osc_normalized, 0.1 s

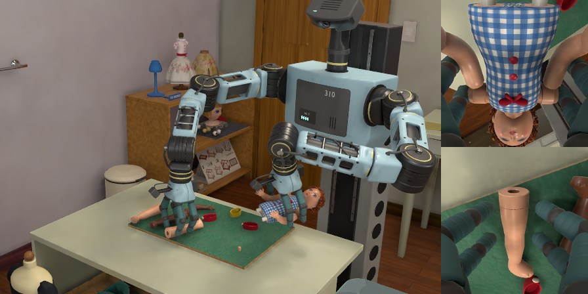R 590 -96 36, 5 0 -100, -11 -99 0, 39, tips 18 -27 131, 19 28 131, -19 27 131, -19 -28 131. L 416 136 125, -34 -18 -92, -33 -90 29, 95, tips 18 55 131, 19 -57 131, -19 -54 131, -19 53 131. Base. Camera 1448 972 733, -65 -69 -32, -73 68 2

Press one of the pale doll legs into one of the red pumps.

[-0.004, -0.001, -0.003, 0.000, 0.000, 0.000, 0.30, 0.000, 0.000, 0.000, 0.000, 0.000, 0.000, 0.000, 0.000, 0.000, 0.000, 0.000, 0.000, 0.000, 0.000, 0.000, 0.000, 0.000, 0.000, -0.44, 0.000, 0.000, 0.000, 0.000, 0.000, 0.000, 0.000, 0.000, 0.000, 0.000, 0.000, 0.000, 0.000, 0.000, 0.000]
